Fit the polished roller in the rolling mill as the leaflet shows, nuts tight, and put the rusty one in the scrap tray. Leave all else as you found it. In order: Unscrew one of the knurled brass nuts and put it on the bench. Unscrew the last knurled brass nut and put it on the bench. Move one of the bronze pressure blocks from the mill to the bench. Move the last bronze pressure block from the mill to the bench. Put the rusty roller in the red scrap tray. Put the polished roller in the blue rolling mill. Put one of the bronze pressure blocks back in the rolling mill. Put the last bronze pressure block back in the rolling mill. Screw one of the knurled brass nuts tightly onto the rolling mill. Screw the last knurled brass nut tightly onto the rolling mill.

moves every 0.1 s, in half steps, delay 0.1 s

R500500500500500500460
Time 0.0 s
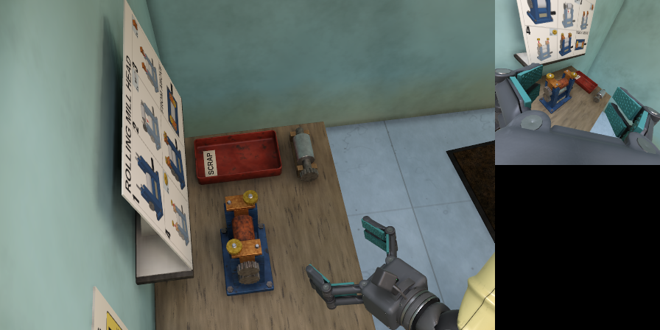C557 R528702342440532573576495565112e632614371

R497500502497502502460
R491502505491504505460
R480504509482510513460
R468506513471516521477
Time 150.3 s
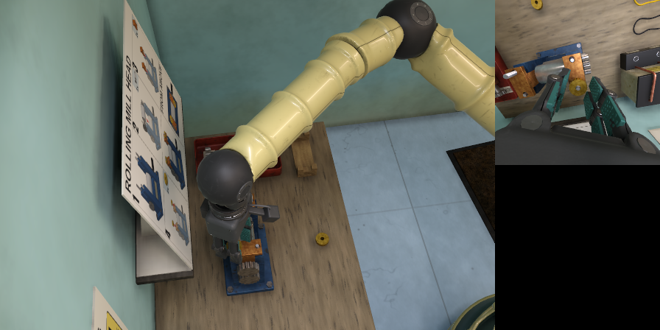C557 R484734362500600499471499404037e568682449

R501500497500398500500e491522505
R502498499500396500500
R502500499500396500500
R501498497500398500500e493518504
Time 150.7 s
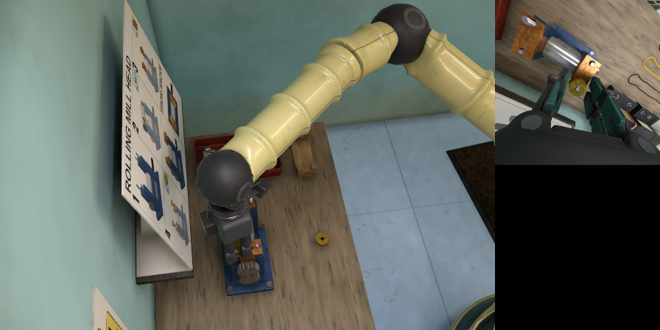C557 R484734362501600499548499412037e566687449

R502498499500398500500
R500500500498398501500
R500500500498398501500e496518505
R502500499501398502500
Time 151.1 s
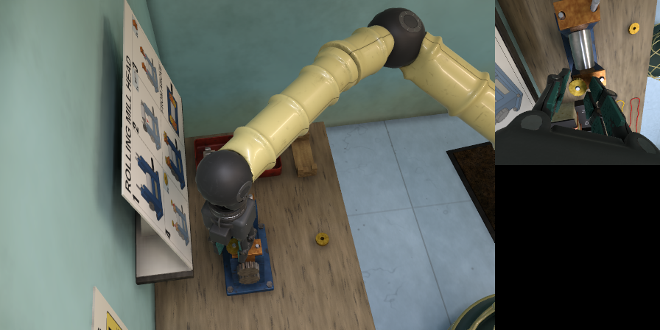C557 R484734362501600499596499471037e565690450

R502500499501396502500e494516501
R501498497500396500500
R502500499500398500500
R501498497498398501500e495514503
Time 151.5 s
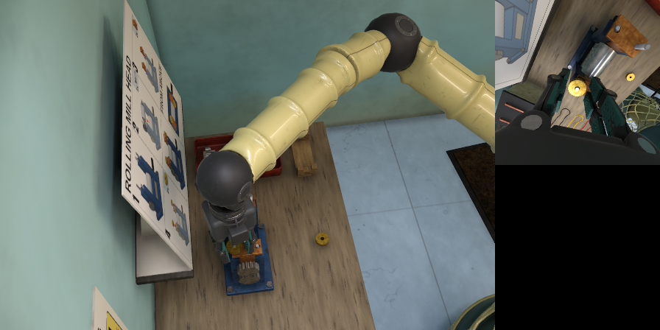C557 R484734362501600499588500548037e564693450

R502498499498398501500
R500500500500398500500e494514501
R500498500500398500500
R502498499500398500500e497514502
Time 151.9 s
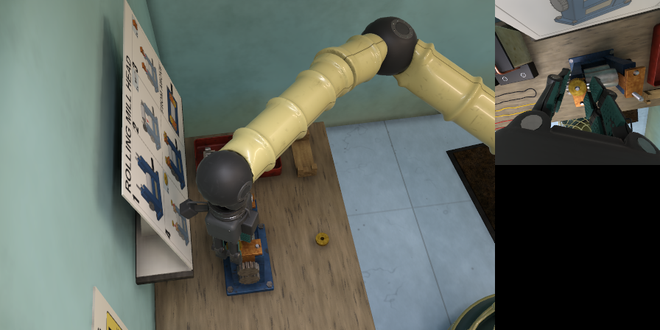C557 R484734361501600499529501596037e563696451

R502500499501398502479
R500500500498426501500
R501498497500466500500
R500498500500520500500
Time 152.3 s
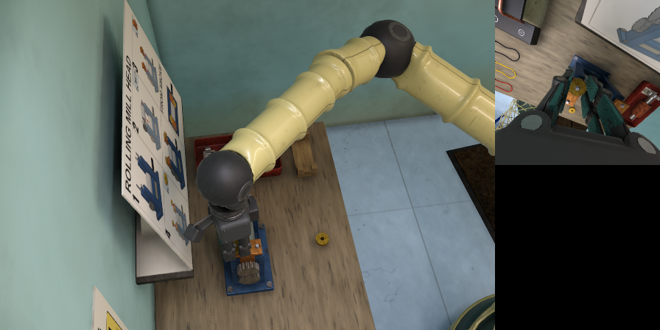C557 R484734362501600499467501595025e562698451

R502498499500568500500e501500502
R502498499500594500500
R500498500500600500500
R502498499502600499500e503488498
